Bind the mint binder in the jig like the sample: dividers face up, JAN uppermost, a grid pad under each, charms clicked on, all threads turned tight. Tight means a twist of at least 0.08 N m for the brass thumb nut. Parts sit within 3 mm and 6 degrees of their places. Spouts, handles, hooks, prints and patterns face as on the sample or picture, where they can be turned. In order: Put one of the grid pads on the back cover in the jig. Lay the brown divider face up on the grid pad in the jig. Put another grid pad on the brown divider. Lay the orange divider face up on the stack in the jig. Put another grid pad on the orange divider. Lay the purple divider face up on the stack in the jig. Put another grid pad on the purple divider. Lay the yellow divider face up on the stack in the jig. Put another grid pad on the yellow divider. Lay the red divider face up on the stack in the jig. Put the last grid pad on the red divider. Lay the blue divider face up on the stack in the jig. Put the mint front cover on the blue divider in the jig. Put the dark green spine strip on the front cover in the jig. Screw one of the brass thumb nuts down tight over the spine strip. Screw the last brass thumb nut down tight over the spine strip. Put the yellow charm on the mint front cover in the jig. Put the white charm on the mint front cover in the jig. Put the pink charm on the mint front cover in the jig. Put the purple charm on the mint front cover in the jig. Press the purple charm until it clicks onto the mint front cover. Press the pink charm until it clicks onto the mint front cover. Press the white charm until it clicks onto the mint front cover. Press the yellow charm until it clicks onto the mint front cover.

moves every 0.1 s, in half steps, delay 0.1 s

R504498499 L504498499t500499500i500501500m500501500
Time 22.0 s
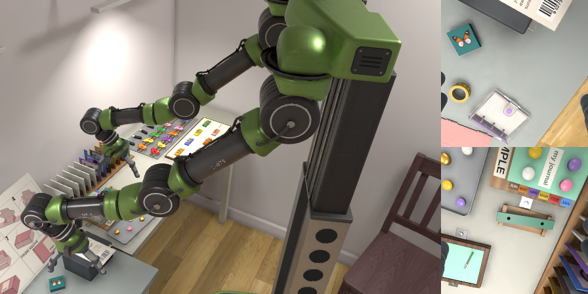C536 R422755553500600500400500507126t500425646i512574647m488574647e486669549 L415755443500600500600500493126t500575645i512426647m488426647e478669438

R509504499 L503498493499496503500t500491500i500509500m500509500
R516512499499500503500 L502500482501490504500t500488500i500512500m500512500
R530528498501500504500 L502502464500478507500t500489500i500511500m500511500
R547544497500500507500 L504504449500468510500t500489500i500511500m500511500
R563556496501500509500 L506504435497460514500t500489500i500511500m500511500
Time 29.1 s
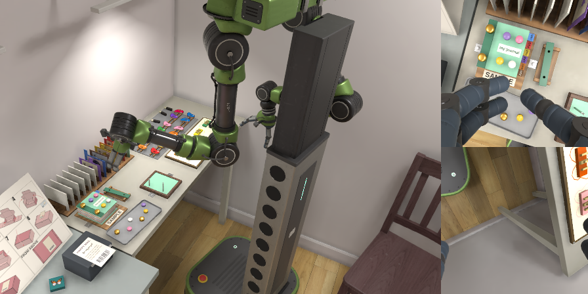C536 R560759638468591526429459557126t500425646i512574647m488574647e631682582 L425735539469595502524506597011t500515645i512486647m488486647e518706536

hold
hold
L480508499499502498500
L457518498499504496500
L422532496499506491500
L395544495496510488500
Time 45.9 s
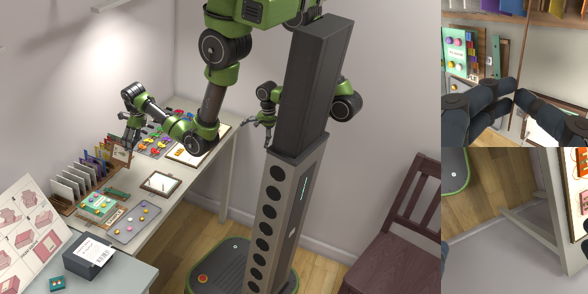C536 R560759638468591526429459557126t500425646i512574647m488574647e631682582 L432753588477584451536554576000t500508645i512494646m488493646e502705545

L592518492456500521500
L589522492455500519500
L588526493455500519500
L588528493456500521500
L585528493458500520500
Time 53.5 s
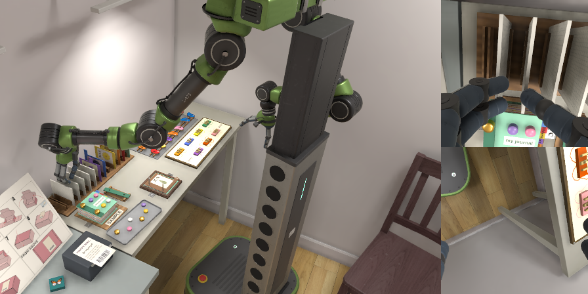C536 R560759638468591526429459557126t500425646i512574647m488574647e631682582 L375761547492600497543506590011t500515645i512486647m488486646e457689534

L483512490
hold
hold
hold
hold
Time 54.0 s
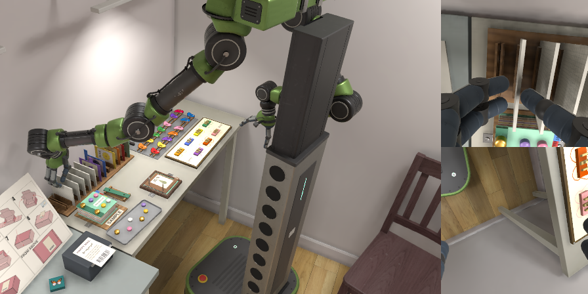C536 R560759638468591526429459557126t500425646i512574647m488574647e631682582 L370763544492600500543503590011t500515645i512486647m488486646e449682532

hold
hold
hold
L506496501
hold
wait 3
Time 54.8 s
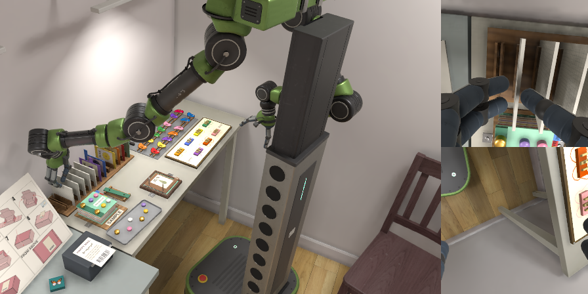C536 R560759638468591526429459557126t500425646i512574647m488574647e631682582 L370762544492600500543503590011t500515645i512486647m488486646e450683532

L503506501
L503516501
L503522501
L503520501
L503514501
L503506501500500500500
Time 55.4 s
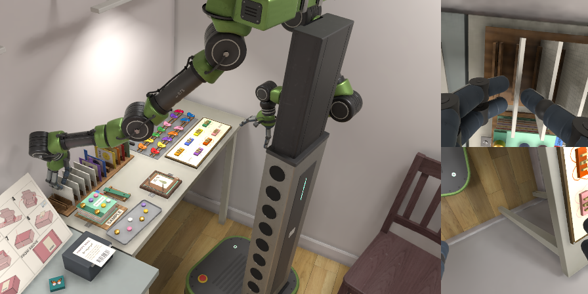C536 R560759638468591526429459557126t500425646i512574647m488574647e631682582 L370766544492600500543503590011t500515645i512486647m488486646e449682532

hold
hold
hold
L503500501497500502500t500496500i500504500m500503500
L504502502492500503500i500505500m500504500
L505502504491500504500t500496500i500505500
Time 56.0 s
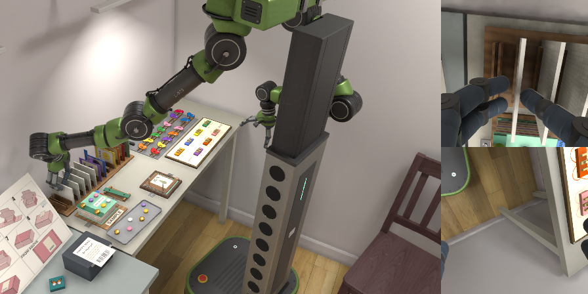C536 R560759638468591526429459557126t500425646i512574647m488574647e631682582 L370767544492600499543504590009t500513645i512487647m488487646e448681532

L503498505491500504500t500496500i500505500m500504500
L503498505493500505500t500496500i500505500m500504500
Lt500498500i500503500m500504500
L503496501t500499500i500502499m500500501
L502492499t500496498i500504498m500502499
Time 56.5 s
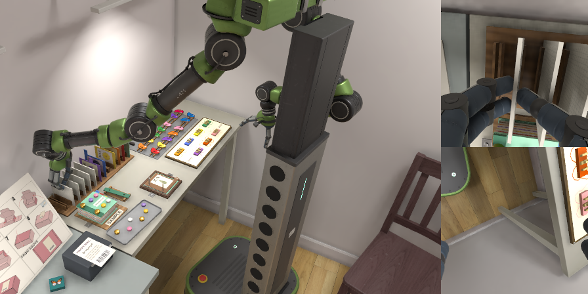C536 R560759638468591526429459557126t500425646i512574647m488574647e631682582 L370767545489599494542510590001t500510646i512492647m488492647e451684534

L502476499t500492496i500506497m500504497
L504458499498500501500t500490495i500508496m500507496
L514434500494500502500m500506497
L530420498489500505500i500508497
L560428495478500510500t500492497
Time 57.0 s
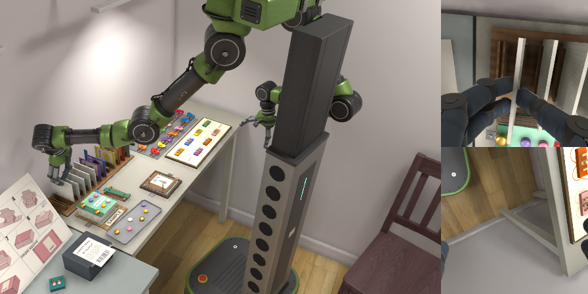C536 R560759638469591526429459557126t500425646i512574647m488574647e631682582 L371758545488599492542513590000t500509645i512492647m488492646e456688534

L589450492467500516500
L610470490459500518500
L618480491455498519500
L619488500455498519500
L620496512453500520500
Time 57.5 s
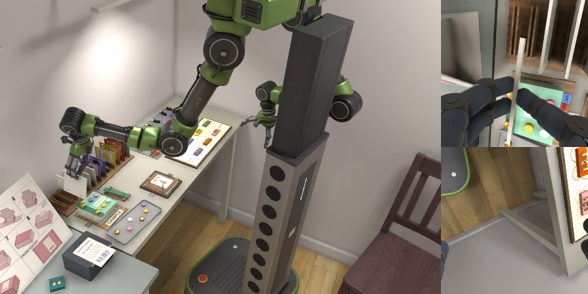C536 R560759638469591526429459557126t500425646i512574647m488574647e631682582 L389752543478592469539538584000t500509645i512493647m488492646e477700537

L618506530453500520500
L618514547453500520500
L618520565456500521500
L617526577456500521500
L616530583456500521500
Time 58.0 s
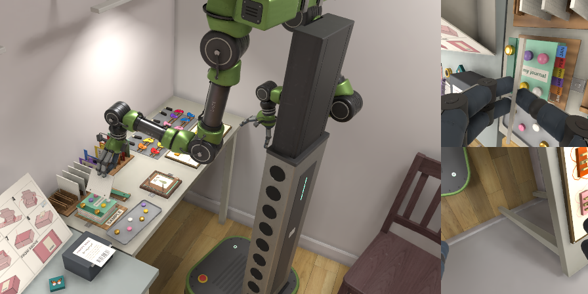C536 R560759638468591526429459557126t500425646i512574647m488574647e631682582 L415754552464571440531570564000t500509645i512493647m488492646e507706537

L617532585456500521500
L617534585456500521500
L615534586456500521500
L615534586456500521500
L615532586456500521500
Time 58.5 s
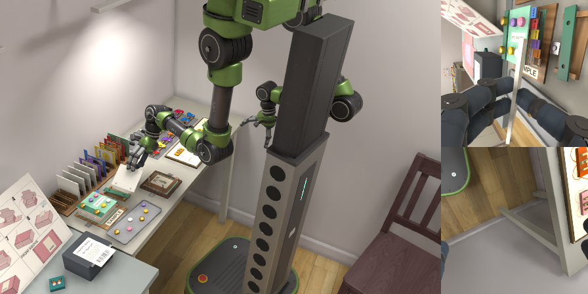C536 R560759638468591526429459557126t500425646i512574647m488574647e631682582 L436760567456546422520589541000t500509645i512493647m488492646e511707536

L615532586458500520500
L613532582458500520500
L603532575461500517500
L588532563467498516500
L561534543478498510500
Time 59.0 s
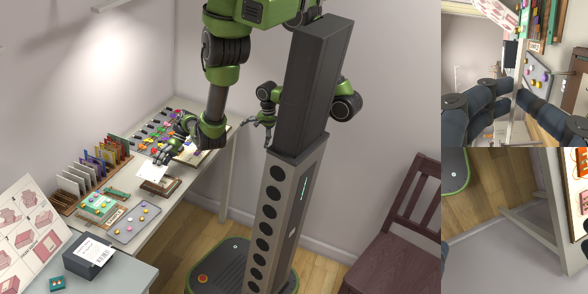C536 R560759638468591526429459557126t500425646i512574647m488574647e631682582 L459766583451514414506599512000t500509645i512493647m488492646e507705552

L536534524
L517524510
L507514503500500500500
hold
hold
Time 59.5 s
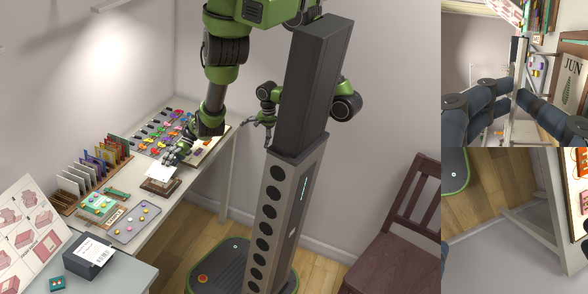C536 R560759638468591525429459557126t500425646i512574647m488574647e631682582 L465771588451505413502600505000t500509645i512493647m488492646e506701566

hold
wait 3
L498500497
L496502498
hold
L499500498
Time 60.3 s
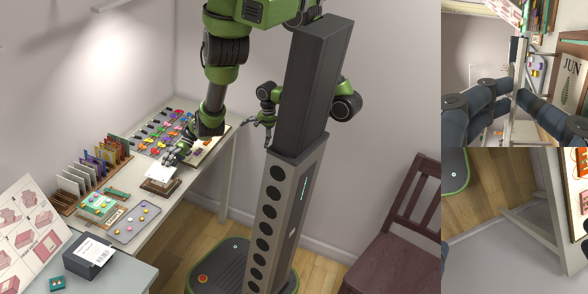C536 R560759638468591526429459557126t500425646i512574647m488574647e631682582 L465771588451505413502600505000t500509645i512493647m488492646e506701566

hold
hold
hold
L502504499497500502500
L503508498495502506500
L503514498495502506500
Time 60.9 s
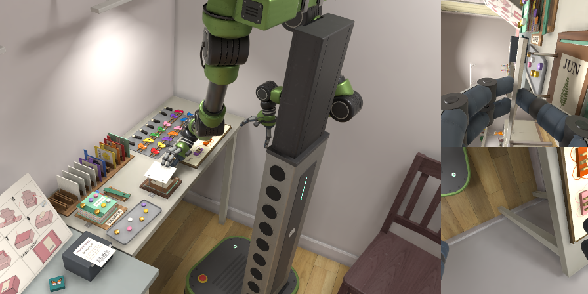C536 R560759638468591526429459557126t500425646i512574647m488574647e631682582 L465772588451504413501600504000t500509645i512493647m488492646e506700568

L503516498496502505500
L502518499501500502500
L501518497504500499500
L499516498508500497500
L499514496509500496500
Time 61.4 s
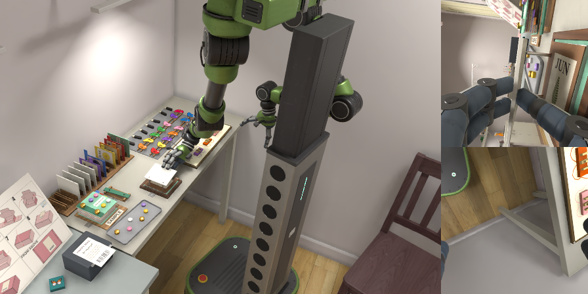C536 R560759638468591525429459557126t500425646i512574647m488574647e631682582 L465775588450503413499600504000t500509645i512493647m488492646e505699572

L499508496508500497500
L501504497506500498500
hold
hold
hold
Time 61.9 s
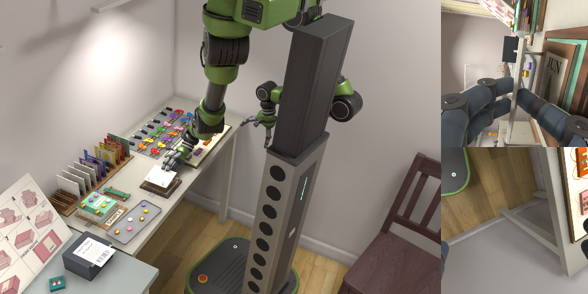C536 R560759638468591526429459557126t500425646i512574647m488574647e631682582 L465776587450507413501600508000t500509645i512493647m488492646e506700569

L499502498505500497500t500494497i500506497m500505498
L498502497514500493500t500498499i500502499m500502499
L498504494525500487500t500501500i500499500m500499500
L497506492535500483500t500502500i500498500m500498500
L497506492541500479500t500503500i500497500m500496500
L497506492543500478500t500504500i500496500m500496500
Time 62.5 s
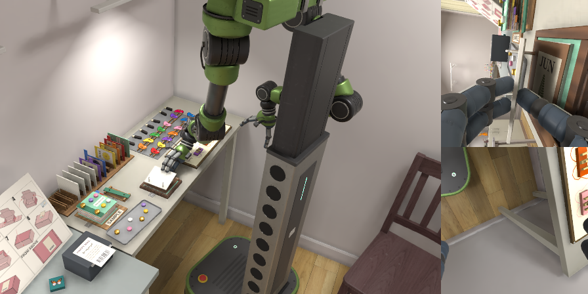C536 R560759638468591525429459557126t500425646i512574647m488574647e631682582 L465778587452523416508597522003t500511645i512491647m488490646e507704556

L496508491543500478500m500497500
L497508492543502478500m500499500
L500506500546502478500
L505502507546500478500
L507488514546500478500
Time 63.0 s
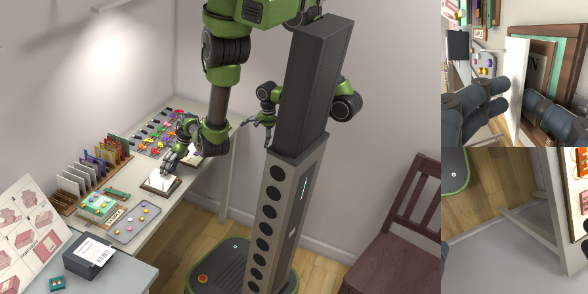C536 R560759638468591526429459557126t500425646i512574647m488574647e631682582 L464780586458556428524583551010t500514645i512487647m488487646e511706539

L504472517544500479500
L485452517544500479500
L461440517544500479500i500499500
L425440522541500479500i500498500m500499500
L396448528537498479500
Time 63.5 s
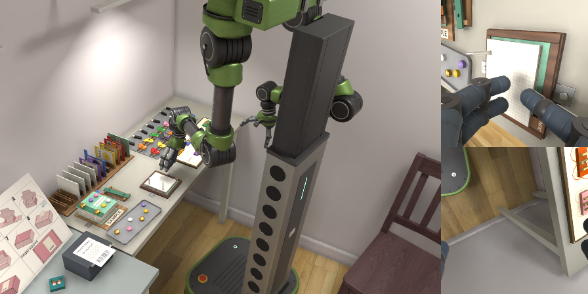C536 R560759638468591526429459557126t500425646i512574647m488574647e631682582 L463775590468579448534561571010t500514645i512487647m488487646e515706531

L375454533534498482500
L364458536532498480500t500501500
L361458535531498481500
L361458535532498480500
L363458534534498482500
